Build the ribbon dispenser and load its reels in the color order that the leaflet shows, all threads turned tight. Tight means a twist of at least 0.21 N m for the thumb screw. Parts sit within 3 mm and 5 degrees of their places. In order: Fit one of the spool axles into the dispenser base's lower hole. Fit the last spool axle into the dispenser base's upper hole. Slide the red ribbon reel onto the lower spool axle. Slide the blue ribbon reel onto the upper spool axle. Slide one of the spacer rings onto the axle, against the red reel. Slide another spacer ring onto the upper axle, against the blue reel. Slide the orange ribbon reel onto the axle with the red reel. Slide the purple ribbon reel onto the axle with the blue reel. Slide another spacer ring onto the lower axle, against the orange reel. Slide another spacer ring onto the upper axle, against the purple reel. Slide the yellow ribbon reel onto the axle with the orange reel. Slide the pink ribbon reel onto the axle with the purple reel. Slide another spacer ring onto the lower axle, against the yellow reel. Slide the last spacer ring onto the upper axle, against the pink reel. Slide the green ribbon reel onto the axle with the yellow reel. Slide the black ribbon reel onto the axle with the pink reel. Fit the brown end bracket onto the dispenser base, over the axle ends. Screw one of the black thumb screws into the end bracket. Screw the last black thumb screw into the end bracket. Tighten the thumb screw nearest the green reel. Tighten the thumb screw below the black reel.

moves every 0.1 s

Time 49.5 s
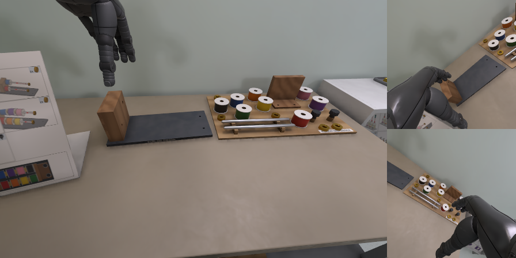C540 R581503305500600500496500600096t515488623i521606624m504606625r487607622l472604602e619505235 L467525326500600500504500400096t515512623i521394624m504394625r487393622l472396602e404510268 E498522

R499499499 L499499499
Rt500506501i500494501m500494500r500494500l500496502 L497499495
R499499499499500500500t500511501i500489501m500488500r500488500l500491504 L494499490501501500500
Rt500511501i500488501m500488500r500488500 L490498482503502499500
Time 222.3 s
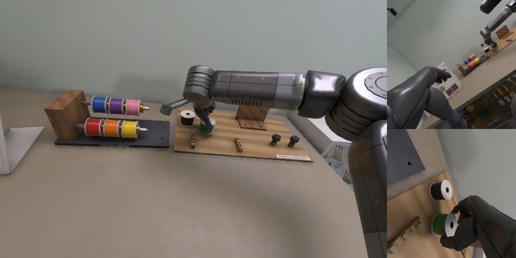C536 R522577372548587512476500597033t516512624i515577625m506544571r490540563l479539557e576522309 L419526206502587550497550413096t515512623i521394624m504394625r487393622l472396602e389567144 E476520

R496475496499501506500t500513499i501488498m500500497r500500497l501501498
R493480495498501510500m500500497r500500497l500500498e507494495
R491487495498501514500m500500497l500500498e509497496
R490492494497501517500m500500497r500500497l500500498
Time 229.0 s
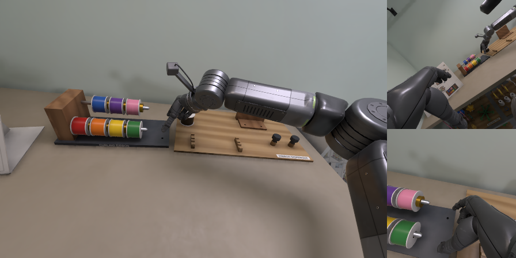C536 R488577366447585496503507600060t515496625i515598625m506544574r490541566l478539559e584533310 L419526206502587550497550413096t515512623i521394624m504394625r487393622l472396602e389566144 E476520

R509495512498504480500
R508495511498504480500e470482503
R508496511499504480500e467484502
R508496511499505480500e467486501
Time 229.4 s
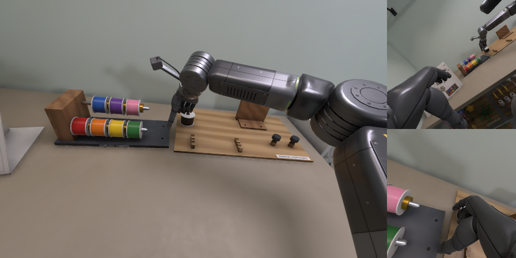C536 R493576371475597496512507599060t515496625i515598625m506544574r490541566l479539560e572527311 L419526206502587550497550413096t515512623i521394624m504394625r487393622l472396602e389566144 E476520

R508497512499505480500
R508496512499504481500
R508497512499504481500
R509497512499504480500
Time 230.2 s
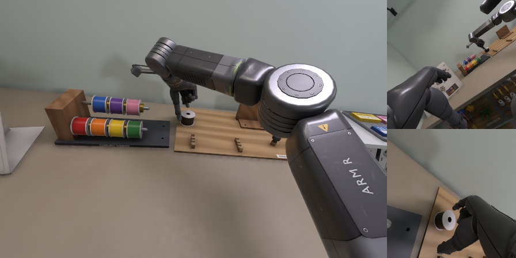C536 R501574382528595491526502597060t515496625i515598625m506544574r490541566l479539560e543526311 L419526206502587550497550413096t515512623i521394624m504394625r487393622l472396602e389566144 E476520

R513497514500502491500
R509498509
hold
hold
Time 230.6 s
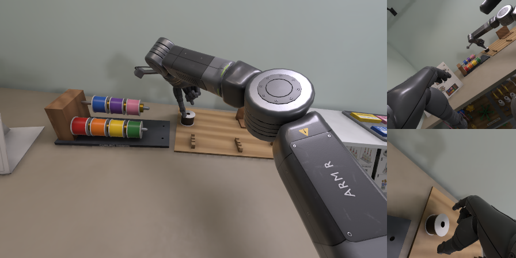C536 R505574386536593490528500596060t515496625i515598625m506544574r490541566l479539560e538528311 L419526206502587550497550413096t515512623i521394624m504394625r487393622l472396602e389566144 E476520

hold
R502505500500500499500t500502500i500498500
R502511500t500508500i500492500
R502515499t500511500i500489500
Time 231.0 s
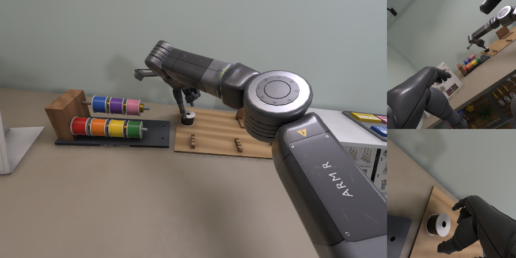C536 R505576386537592490527500596055t515499625i515595626m506544574r490541566l479539560e538529312 L419526206502587550497550413096t515512623i521394624m504394625r487393622l472396602e389566144 E476520

R502514499t500510500i500489500
R502511499t500510500i500489500
R501508499t500510500i500489500
Rt500509500i500496500
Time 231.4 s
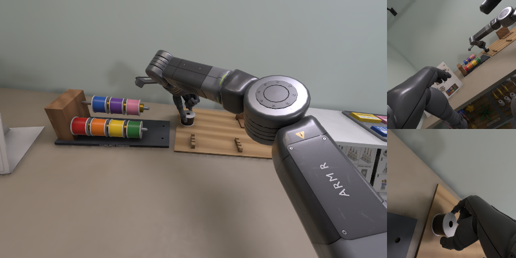C536 R505581385537592490527499596035t515512625i515580626m506544574r490541566l479539560e540531313 L419526206502587550497550413096t515512623i521394624m504394625r487393622l472396602e389566144 E476520

Rt500497500i500499500
Rt501500500i501495500
R502499500t501505499i501490499m500500498r500500497l500500498
R501491500t501511499i501488498m500500497
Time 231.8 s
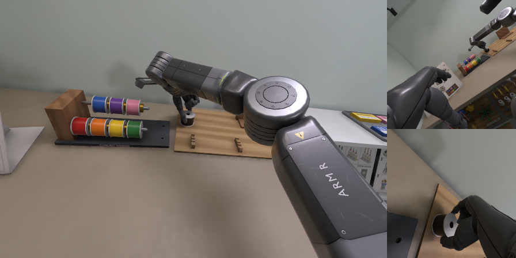C536 R505581386537592490527500596034t515511625i515577626m506544573r490541565l479539559e540531313 L419526206502587550497550413096t515512623i521394624m504394625r487393622l472396602e389566144 E476520

R501482499500501501500m500500497r500500497l501500497
R500477498498502505500t500514498i501488498m500500497r500500497
R499479497496503509500m500500497l501500498
R499484498494504512500m500500497r500500497l500500498
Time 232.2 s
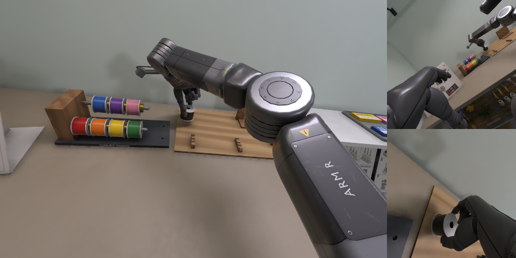C536 R505574385530594487530504595032t515512624i515576625m507544569r490540562l479539556e539529312 L419526206502587550497550413096t515512623i521394624m504394625r487393622l472396602e389566144 E476520

R499490498493505515500t500512499m500500497l500500498
R499494498493506517500t501512499m500500497r500500497l500500498
R499496497492507517500
R498496497492506517500t501513499m500500497r499501497l500501498
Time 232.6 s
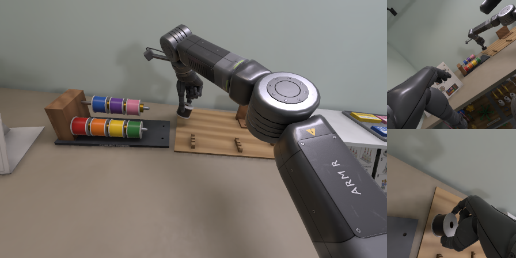C536 R503571384507597475535521591033t515512624i515576625m507544565r491540559l479540553e541529312 L419526206502587550497550413096t515512623i521394624m504394625r487393622l472396602e389566144 E476520

R497497496492506517500
R498498496493506517500
R499499496492507517500m500501499r500501499l500501499
R499499497492506517500
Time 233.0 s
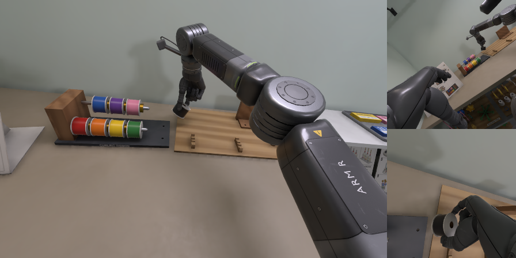C536 R500571382481592465535539585033t515512624i515576625m507544563r490541557l478541552e545531314 L419526206502587550497550413096t515512623i521394624m504394625r487393622l472396602e389566144 E476520

R498499497492506517500
R497499496493506517500r500502499
R498500496493507517500
R498501496492506517500
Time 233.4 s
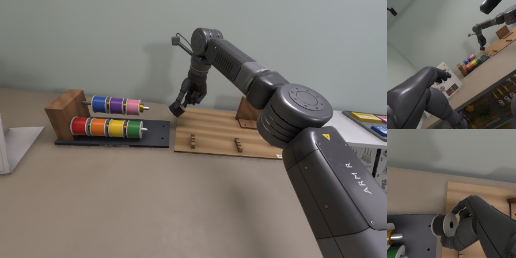C536 R498570381457580459531556577033t515512624i515576625m507545563r490543556l478541551e552534315 L419526206502587550497550413096t515512623i521394624m504394625r487393622l472396602e389566144 E476520

R498501495492506517500
R497501495492506517500e521510502
R497500496493506517500e522510501
R497501496492506517500
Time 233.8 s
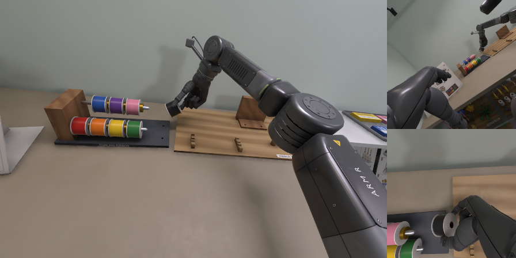C536 R495570379436562455522571567033t515512624i515576625m507545563r490543556l478541551e560538316 L419526205502587550497550413096t515512623i521394624m504394625r487393622l472396602e389566144 E476520

R497502495492506517500
R497502495492506517500
R496502495493506517500
R496501495493506516500
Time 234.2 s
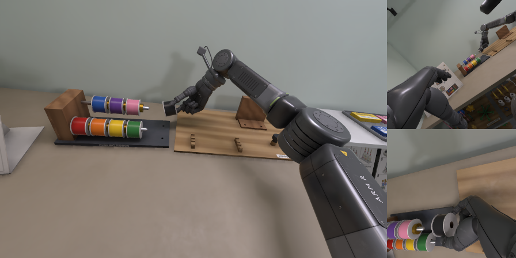C536 R492571377419540456509581558033t515512624i515576625m507545563r490543556l478541551e569546316 L419526206502587550497550413096t515512623i521394624m504394625r487393622l472396602e389566144 E476520

R495501494493505515500
R493501493494504513500
R492501493496504509500
R495500495498502505500
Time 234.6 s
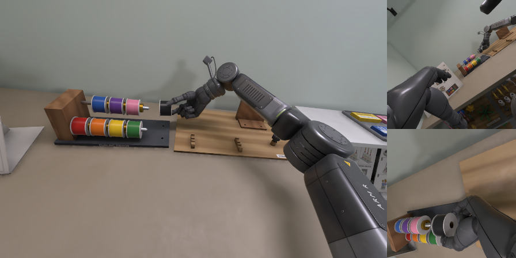C536 R489571375411521459497586550033t515512624i515576625m507545563r490543556l478541551e575552315 L419526206502587550497550413096t515512623i521394624m504394625r487393622l472396602e389566144 E476520

hold
hold
hold
R494500499
R487502499
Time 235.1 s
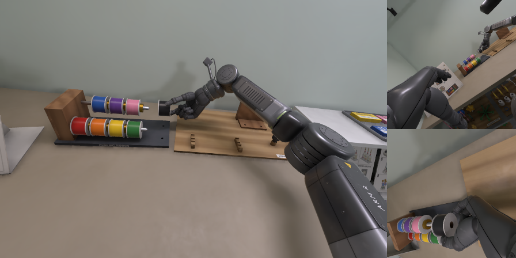C536 R488571375411519459496587550033t515512624i515576625m507545563r490543556l478541551e575553316 L419526206502587550497550413096t515512623i521394624m504394625r487393622l472396602e389566144 E476520

R484502498e489498502
R486501499e490497502
R488499499
R489499498
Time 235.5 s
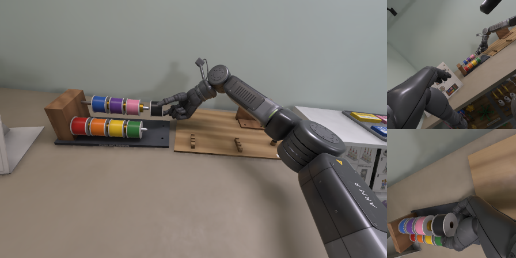C536 R481572374411520459496587550033t515512624i515576625m507545563r490543556l478541551e571552316 L419526206502587550497550413096t515512623i521394624m504394625r487393622l472396602e389566144 E476520

R489498498
R487498498
R484498498
R480498497
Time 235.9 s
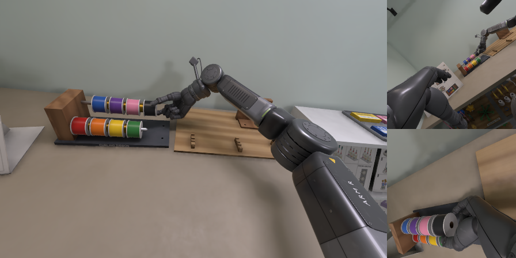C536 R476572374411519459496587550033t515512624i515576625m507545563r490543556l478541551e566552317 L419526206502587550497550413096t515512623i521394624m504394625r487393622l472396602e389566144 E476520

R479498497
R481498497
R487498498
R491499498
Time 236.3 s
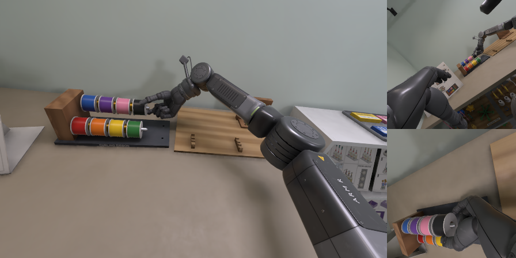C536 R468571373411520459496587550033t515512624i515576625m507545563r490543556l478541551e560552318 L419526206502587550497550413096t515512623i521394624m504394625r487393622l472396602e389566144 E476520

R496499499
R499499499
hold
hold
R501499499500500501500t500506500i501494500
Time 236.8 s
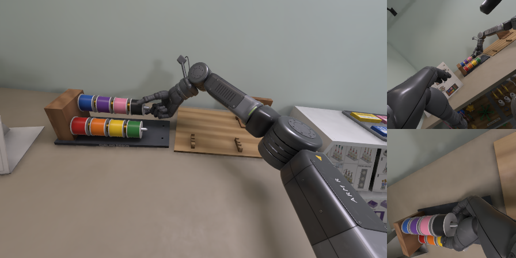C536 R466572373411519459496587550033t515512624i515576625m507545563r490543556l478541551e559552318 L419526206502587550497550413096t515512623i521394624m504394625r487393622l472396602e389566144 E476520

Rt499500500i500499500
Rt500499500i500501500
Rt500498500i500501500
Rt501498500i500502500
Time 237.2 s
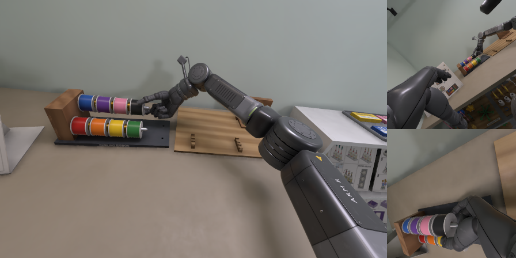C536 R466572373411519459495587550036t514510624i515579625m507545563r490543556l478541551e560552318 L419526206502587550497550413096t515512623i521394624m504394625r487393622l472396602e389566144 E476520

R502498500t500497500i500502500
R508497500t500493500i500510500m500499504r500498504l500499501
R515496501t500493500i500511500m500499506l501498505
R526495503500500499500t500496500m500500506r500498507l500499504
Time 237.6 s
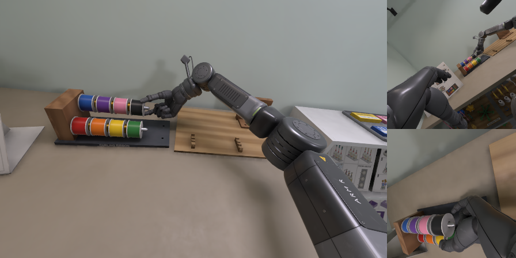C536 R470571373411519459496587550047t515503624i515589626m507544567r490541559l479540554e562552318 L419526206502587550497550413096t515512623i521394624m504394625r487393622l472396602e389566144 E476520

R535493505501500498500m500500506r500500504l500499503e520494498
R544491508504498496500m500500505r500500504l500500502e521490497
R549490511507496493500m500500504e517488497
R549491512510494490500r500500502l501500502e512486497
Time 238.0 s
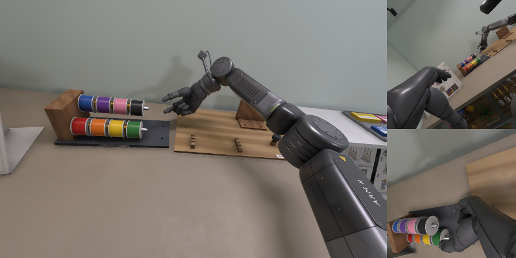C536 R488568377414529458500583556049t514503624i515590625m507544573r490541564l478540557e570549316 L419526206502587550497550413096t515512623i521394624m504394625r487393622l472396602e389566144 E476520

R544491512512493488500r500500502
R539491511513492486500l500500502
R537491510513492486500r500499501
R537492510513492486500
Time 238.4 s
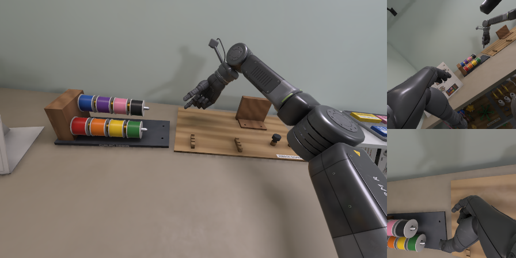C536 R505566382426552457508571570049t514503624i515590625m507544574r490541566l478540559e572542315 L419526206502587550497550413096t515512623i521394624m504394625r487393622l472396602e389566144 E476520

R537492510513493486500
R537492510513493486500
R536492509513493486500
R536492509513492486500
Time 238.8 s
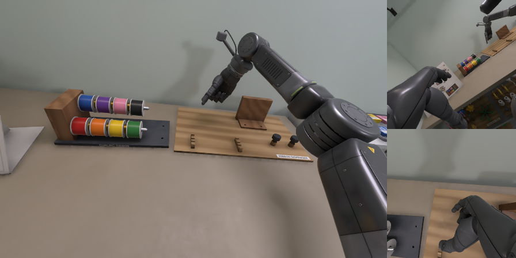C536 R521564386443573461513554583049t514503624i515590625m507544574r490540566l478540559e574538314 L419526206502587550497550413096t515512623i521394624m504394625r487393622l472396602e389566144 E476520

R536492509513492487500e510488495
R537493510513493487500
R537492510514493486500
R536493509514493486500
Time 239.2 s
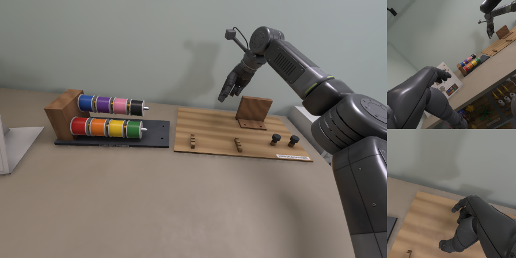C536 R536562391463588472512535593049t514503624i515590625m507544574r490540566l478540559e579534312 L419526206502587550497550413096t515512623i521394624m504394625r487393622l472396602e389566144 E476520

R536493509513492486500
R536494509513493487500
R536494509513493487500
R538494509513493487500e520497492
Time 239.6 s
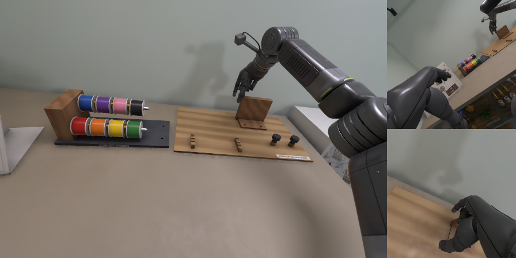C536 R552560395483598486507515599049t514503624i515590625m507544574r490540566l478540559e587533309 L419526206502587550497550413096t515512623i521394624m504394625r487393622l472396602e389566144 E476520

R540493510513493486500
R542493510511494489500
R540494510508495492500
R535495509505497495500
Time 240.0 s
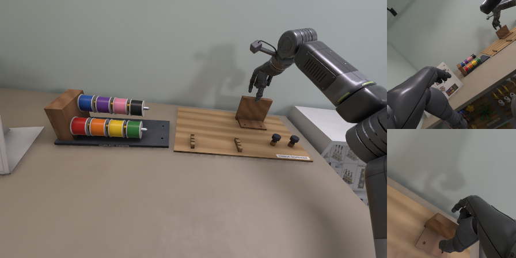C536 R569558400498600499500501600049t514503624i515590625m507544574r490540566l478540559e593533306 L419526206502587550497550413096t515512623i521394624m504394625r487393622l472396602e388566144 E476520

R526496507
R515497503
hold
hold
hold
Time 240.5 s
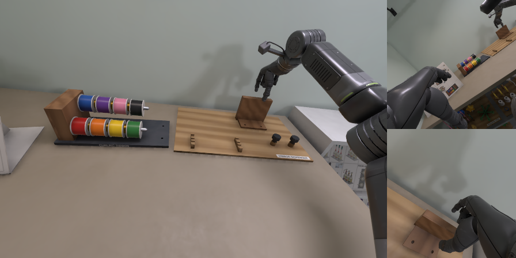C536 R575557402499600500499500600049t514503624i515590625m507544574r490540566l478540559e594533306 L419526206502587550497550413096t515512623i521394624m504394625r487393622l472396602e388566144 E476520

hold
hold
R499498499
hold
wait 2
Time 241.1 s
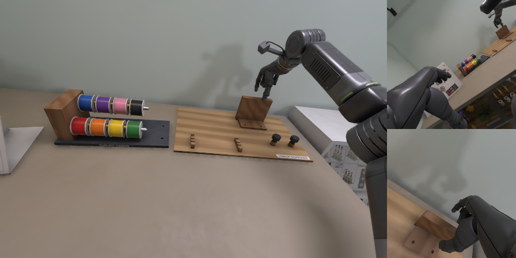C536 R574557402499600500499500600049t514503624i515590625m507544574r490540566l478540559e594533306 L419526206502587550497550413096t515512623i521394624m504394625r487393622l472396602e388566144 E476520

R500507500t500505500i500495500
R499515500500500499500t500511500i500489500
R500518500t500511500i500489500
R500513499t500511500i500489500
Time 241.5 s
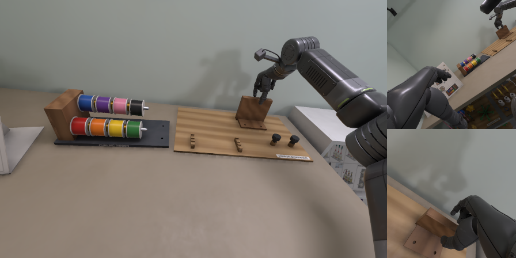C536 R574563402500600500499500600033t514513624i515579625m507544574r490540566l478540559e595536305 L419526206502587550497550413096t515512623i521394624m504394625r487393622l472396602e388566144 E476520

R500506499t500509500i500488500
Rt500509500i500488500
R500499499t501509500i501487500
Rt501510500i501488500
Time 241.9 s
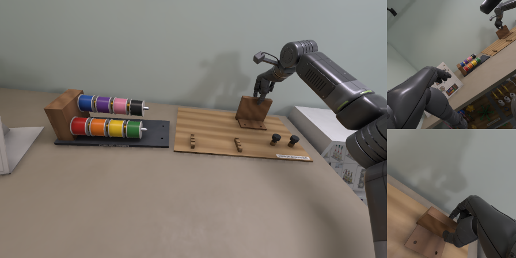C536 R574564402500600500499500600014t515525625i515564626m507544574r490540566l478540559e596537305 L419526206502587550497550413096t515512623i521394624m504394625r487393622l472396602e388566144 E476520

Rt500511500i500494500
Rt500500499i500497499
Rt500503498i501493497m500500499r500500499l501500499
R500497499t501509496i502486495m500500497r500500497l501500497
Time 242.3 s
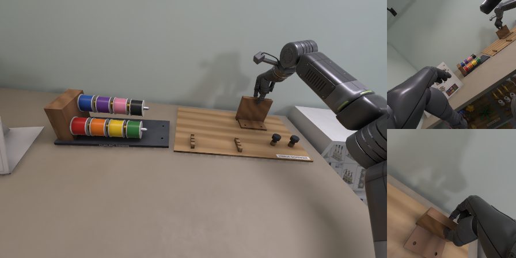C536 R574564402500600500499500600008t515528624i516560625m507544573r490540565l479540558e596537305 L419526206502587550497550413096t515512623i521394624m504394625r487393622l472396602e388566144 E476520

R500493499t502515496i503485495
R500486499i502487495m500500497r500500497l500500498e496491500
R499478498t502517495i503486495m500500497r500500497l500500498
R496472497i502485495m500500497r500500497l500501498
